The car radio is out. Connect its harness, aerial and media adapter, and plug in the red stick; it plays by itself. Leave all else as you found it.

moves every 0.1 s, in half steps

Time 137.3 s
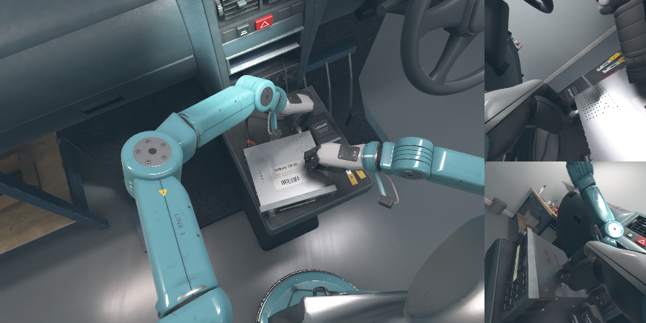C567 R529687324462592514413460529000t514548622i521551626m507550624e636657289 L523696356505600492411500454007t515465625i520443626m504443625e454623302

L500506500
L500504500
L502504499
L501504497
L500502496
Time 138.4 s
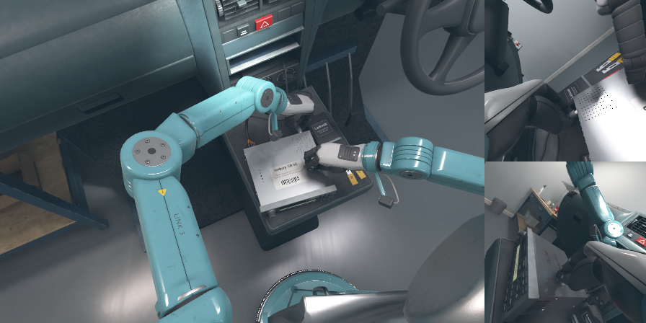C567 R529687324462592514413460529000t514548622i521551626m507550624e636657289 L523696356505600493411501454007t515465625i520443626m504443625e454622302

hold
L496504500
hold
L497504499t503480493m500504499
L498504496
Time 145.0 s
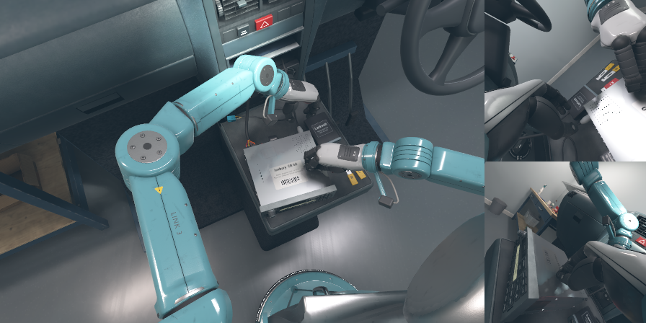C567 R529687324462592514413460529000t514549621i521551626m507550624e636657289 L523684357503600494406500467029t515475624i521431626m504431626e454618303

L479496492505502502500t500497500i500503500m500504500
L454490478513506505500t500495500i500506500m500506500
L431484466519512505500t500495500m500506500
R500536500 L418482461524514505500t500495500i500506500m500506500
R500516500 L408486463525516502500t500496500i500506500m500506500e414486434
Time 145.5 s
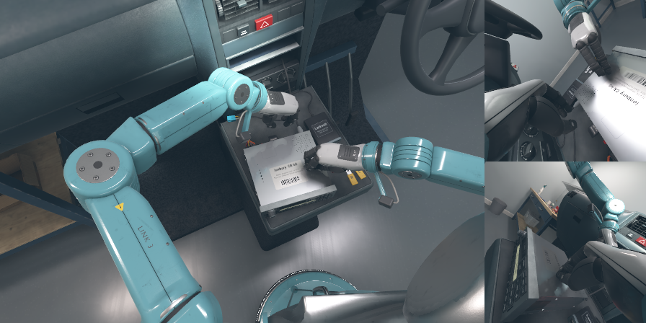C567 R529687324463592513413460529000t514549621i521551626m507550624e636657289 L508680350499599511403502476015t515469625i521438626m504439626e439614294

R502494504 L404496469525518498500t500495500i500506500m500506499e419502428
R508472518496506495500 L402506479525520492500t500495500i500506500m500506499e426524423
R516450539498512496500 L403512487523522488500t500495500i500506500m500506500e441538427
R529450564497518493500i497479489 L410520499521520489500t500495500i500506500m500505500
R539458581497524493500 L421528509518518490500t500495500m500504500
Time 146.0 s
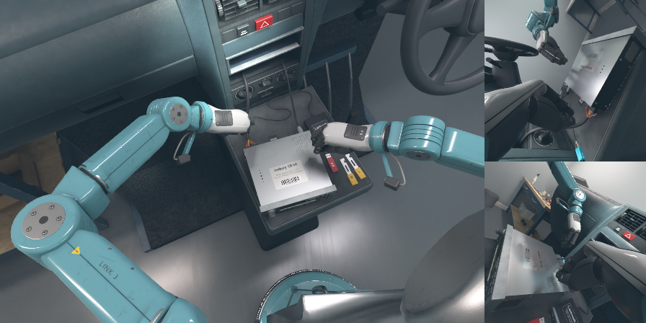C567 R534678334469594514415466540000t515548622i522550625m507550625e637652293 L483682348511594531401513495000t515461625i521447626m504448625e421620275

R536470576497522493500i497479489 L443534524510512493500t500495500i500503499
R528476560498518494500 L463536535506506498500t500496499i500504499m500502500
R516488532 L478538540t501491497i500507498m500503499
R505496511 L483538542t501487495i499510496m500504498
R501500502 L489534540t501487495i499510496m500504498
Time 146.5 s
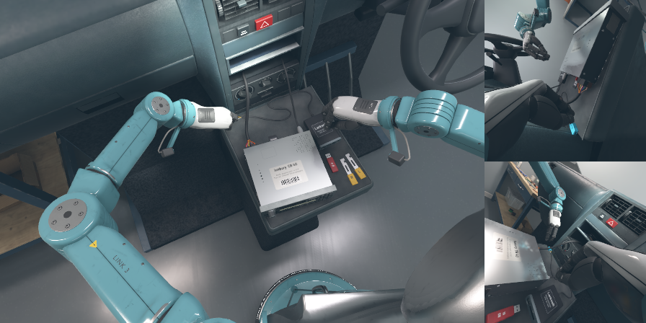C567 R539674345473595516418469549000t514548622i522549625m507550625e637648296 L475691357515593534401516500000t515458624i521450626m504451625e425628278

L490530533502500499500t502487495
L493518520t502486494i499511495m500504497
Lm500504498
Lt502485494i498511495
Lt503484494i498512495m501504498
L500502500i498512495
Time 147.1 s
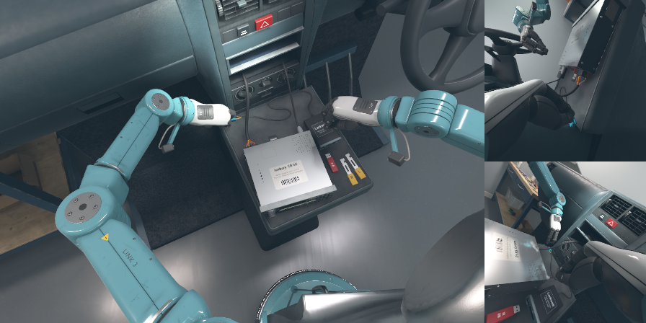C567 R539674345473595516418469549000t514548622i522549625m507550625e637648296 L474694361515593535401516500000t515456623i523450625m504452624e429631282

hold
R500502500 Lt502488495i497510496m500503498
L501500497
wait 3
Lt502486494i498511495
hold
Li498512495m501504498
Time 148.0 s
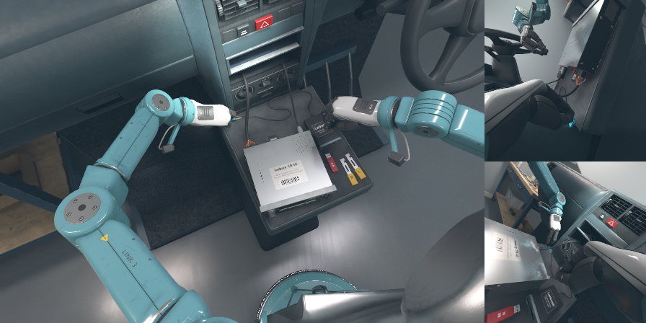C567 R539674345473595516418469549000t514548622i522549625m507550625e637648296 L474694361515593535401516500000t514456623i521449626m504451624e428631282

L501500502499500503500t503485494
L499504507500500504500t502491496i499507496m500500499
L497508512500500506500t501502499i501496500m500494500e511494515
L497510514t501508501i501491501m500491501
L499508513i500494500m500492501
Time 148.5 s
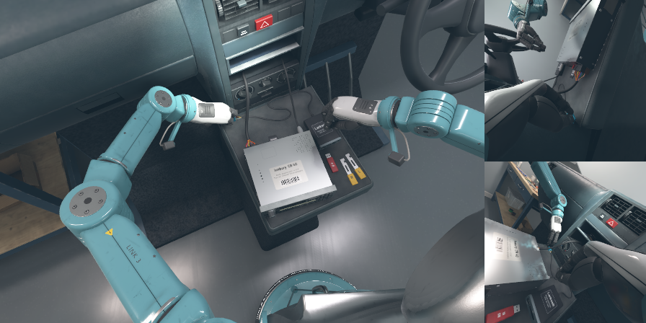C567 R539674345473595516418469549000t514548622i522549625m507550625e637648296 L473696363512593535401513500002t515460623i521443626m504444625e430630284

L501510508
L501508508
L502506506
Lt500501500
hold
hold
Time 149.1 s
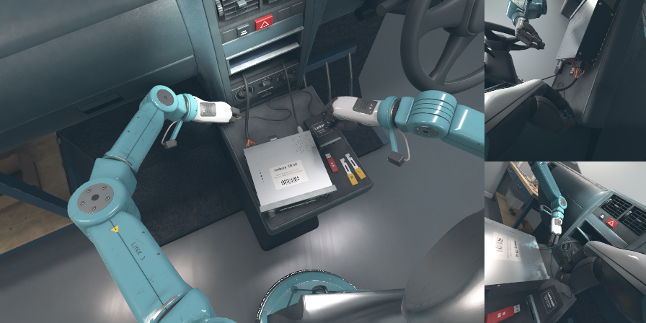C567 R539674345473595516418469549000t514548622i522549625m507550625e637648296 L474697364512593535401513500008t515464624i521442625m504442625e433632286

hold
hold
L499498498
hold
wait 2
L501504502
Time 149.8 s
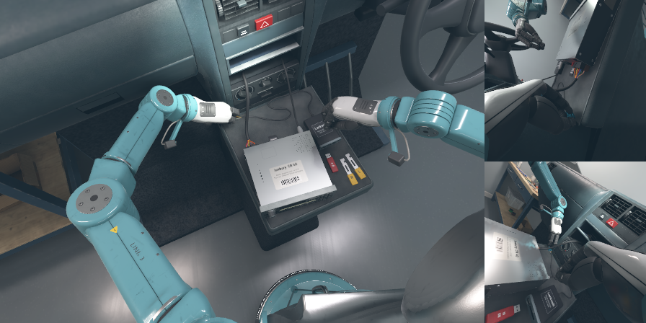C567 R539674345473595516418469549000t514548622i522549625m507550625e637648296 L474697364512593535401513500008t515464624i521442625m504441625e432632285

L503508503
L503508503
L503508501
L502506499
L501506497
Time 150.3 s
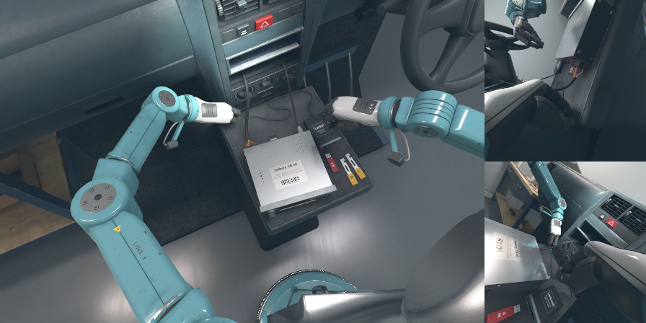C567 R539674345473595516418469549000t514548622i522549625m507550625e637648296 L474699365512593535401513500008t515464624i521442625m504442625e433633286

L502506495
L503506492m500499501
L504506490
L505506487m500498502
L505506485
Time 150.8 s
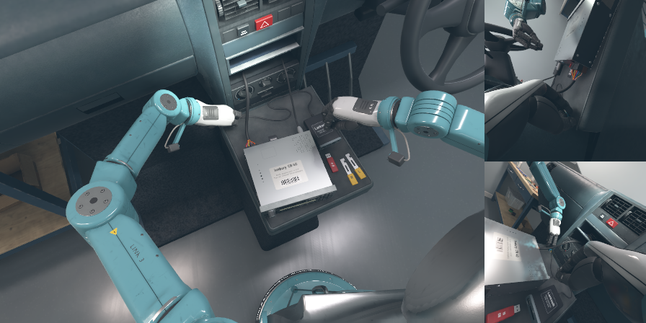C567 R539674345473595516418469549000t514548622i522549625m507550625e637648296 L475699362512593535401513500007t515464624i521442625m504444624e432632284

L505506487m500497502
hold
Lm500497502
hold
Lm500496502
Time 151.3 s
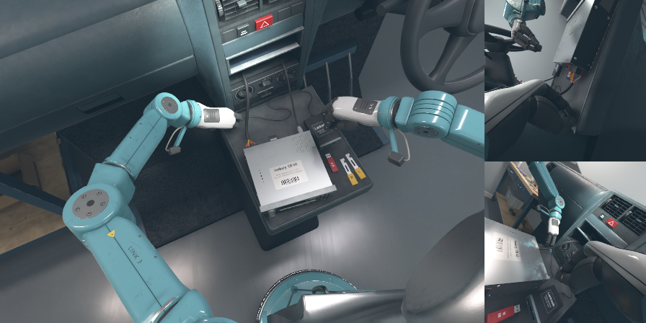C567 R539674345473595516418469549000t514548622i522549625m507550625e637648296 L476699361512593535401513500007t515464624i521442625m504443625e431632283

hold
L501502502
L499498503
L499494503m500496501
L496490502
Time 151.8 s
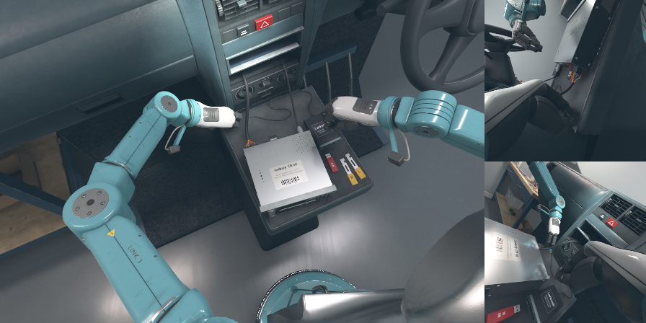C567 R539674345473595516418469549000t514548622i522549625m507550625e637648296 L476698362512593535401513500009t515464624i521442625m504439627e431632284

L490482498m500501499
L482478494497496499500m500502499
L474484494496486495500m500503499
L464492498492478492500
L462500499491472489500e484496483
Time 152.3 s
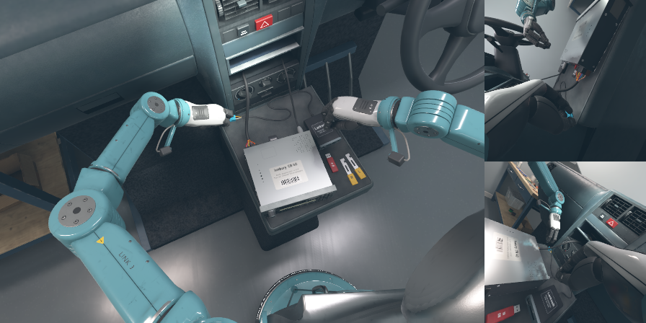C567 R539674345473595516418469549000t514548622i522549625m507550625e637648296 L469695361512594532402516488008t515465624i521442625m504442625e427630280

L463504500490470487500e486498482
L465506500490468487500e486502482
L463508500490468487500e488502481
L463506500490470487500e488504481
L463506500491470489500e488508481
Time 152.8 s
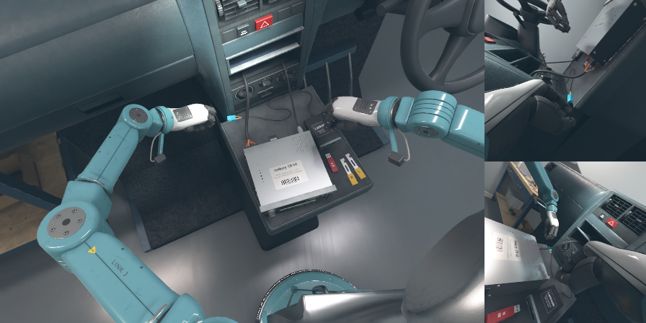C567 R539674345473595516418469549000t514548622i522549625m507550625e637648296 L459696361515595527413525459008t515465624i521442625m504442625e423630275

L467506499491470489500e489510483
L471504499492474491500e491506484
L483502501495486493500
hold
L500502500
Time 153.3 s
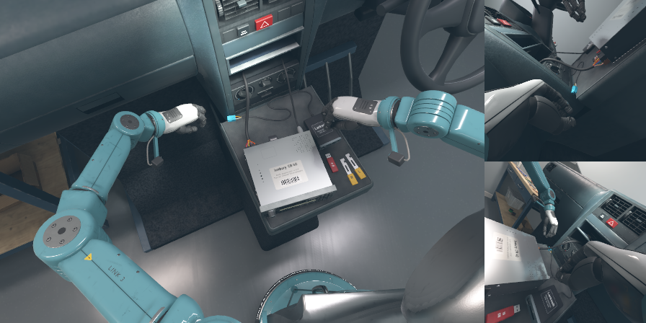C567 R539674345473595516418469549000t514548622i522549625m507550625e637648296 L454697361517596524421528445008t515465624i521442625m504442625e422632272

hold
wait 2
Lt504499500i501495501m500499500
Lt527487496i502475502m499485504
Lt545471484i504444493m499453505
Lt543456469i505429476m500428492
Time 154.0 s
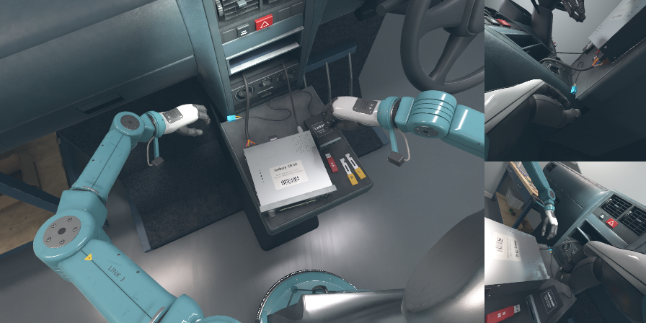C567 R539674345473595516418469549000t514548622i522549625m507550625e637648296 L455697360517596524421528445020t543453621i523414627m503422631e422632272

Lt519449459i504445472m501426473
Lt496458464i502472479
Lt489476480i500490490
R501500502 L508492503502500499500t492492495i500498498m500487490
Lt499504506i501507507m500510504
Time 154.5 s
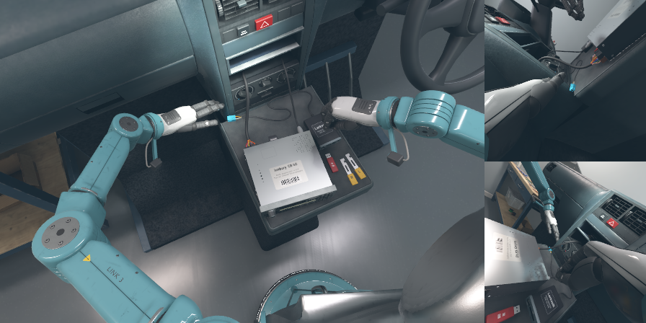C567 R539674345473595516418469549000t514548622i522549625m507550625e636648296 L453698360516596524421527444021t559398575i527359599m505365618e421632272

Lt493512513i501516514m500565504
Lt484517516i502519515m501594469
R500502500 Lt475518511i501522514m501573440
Lt482512505
Lt491507503i500510505
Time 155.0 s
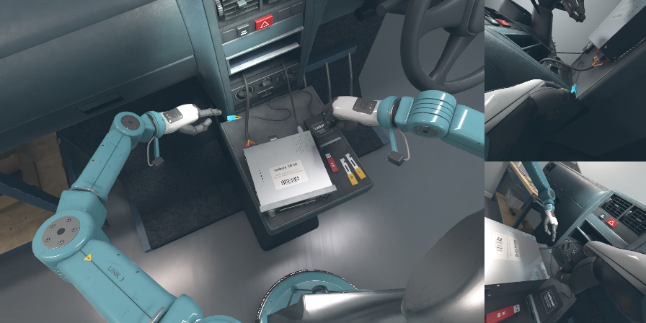C567 R539674345473595516418469549000t514548622i522549625m507550625e637648296 L455697360516596525421528445000t535418594i529386620m505460571e422632272

Lt499503500m500500493
Lt500502500
L502504499500494500500i500501500
L508508499498482501500t500501500
L514510496498470501500t499500500
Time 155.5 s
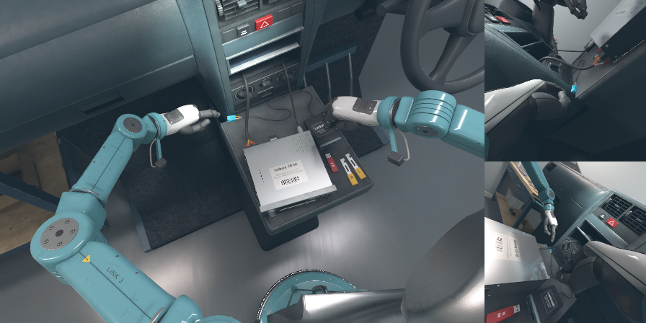C567 R539674345473595516418469549000t514548622i522549625m507550625e636648296 L455698360515596525425527440000t533422595i528390621m505460564e421631271

L517508495497466499500
L517510493497468499500
L516510496500472500500
L516508496500474500500
L517508495499476498500
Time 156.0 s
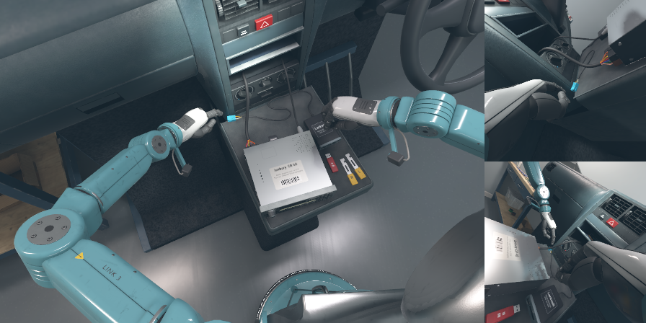C567 R539674345473595516418469549000t514548622i522549625m507550625e636648296 L459701359507596527444526421000t532422595i528390621m505460564e419623272

L514508496499478498500e529428553
L505510496498480501500e529448544
L503514497499486503500e520478526
L506514500
L507514497
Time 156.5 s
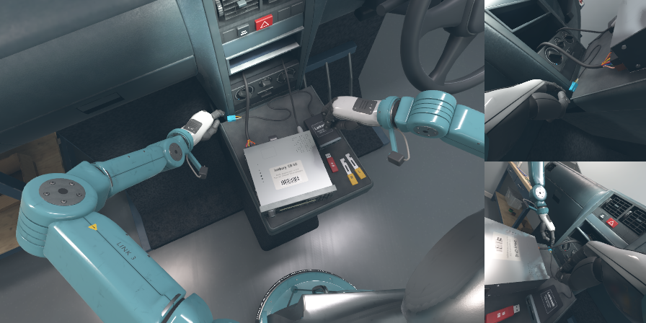C567 R539674345473595516418469549000t514548622i522549625m507550625e636648296 L462703358504596528456527414000t532422595i528390621m505460564e425612281

L507510497
L508506492
L507502491
L505498491
L505498491
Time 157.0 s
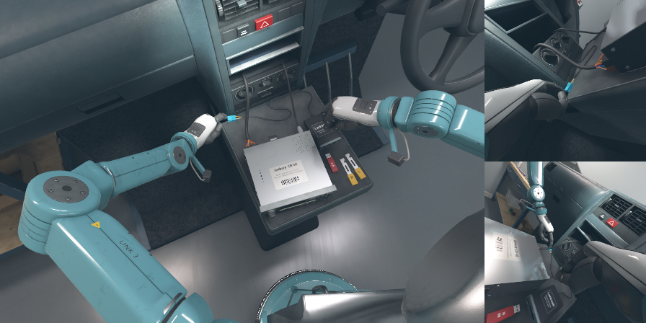C567 R539674345473595516418469549000t514548622i522549625m507550625e636648296 L463704357504596528456526414000t532422595i528390621m506460564e426612281

L508500492
L508500494
L509500496
L509500496
L509500496
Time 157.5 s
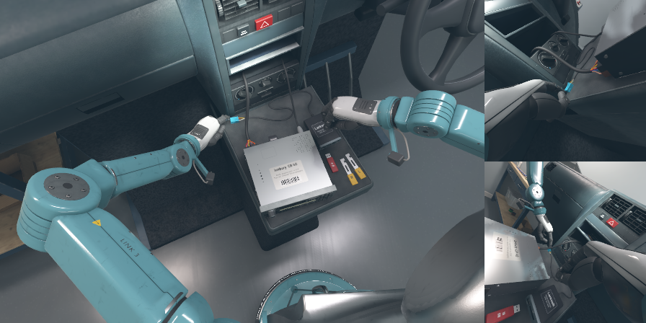C567 R539674345473595516418469549000t514548622i522549625m507550625e636648296 L466704355504596528456526414000t532422595i528390621m506460564e426611282

L510500498
hold
L502500499
hold
hold
